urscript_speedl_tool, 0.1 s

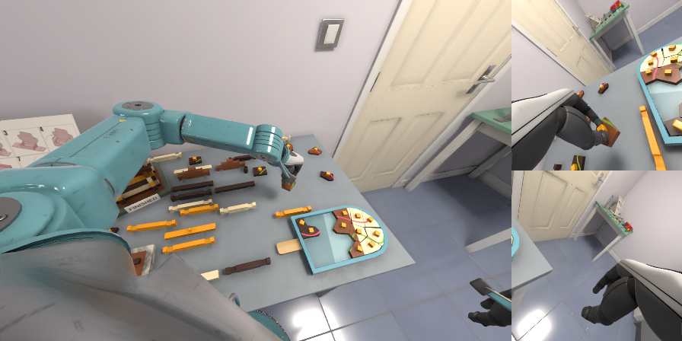R 473 457 34, 0 100 0, 91 0 42, 18, tips 16 24 125, 15 70 125, 7 44 74. L 111 433 371, 0 100 0, -74 0 -67, 2, tips 15 -35 124, 16 -60 125, 7 -44 70. Base. Head 32 46. Camera 551, 0 72 69, 100 0 0

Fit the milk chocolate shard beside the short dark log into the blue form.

speedl(in_tool([0.000, 0.000, 0.000, 0.00, 0.00, 0.00]), a=5) # right
rq_move(208) # right
set_thumb([0.000, 0.000, 0.000]) # right
set_index([0.000, 0.000, 0.000]) # right
set_middle([0.000, 0.000, 0.000]) # right
speedl(in_tool([0.276, -0.021, 0.024, -0.03, 0.00, 0.33]), a=5) # left
rq_move(255) # left
set_thumb([0.000, 0.000, 0.000]) # left
set_index([0.000, 0.000, 0.000]) # left
set_middle([0.000, 0.000, 0.000]) # left
set_base([0.000, 0.000, 0.00])
set_head([0.00, 0.00])
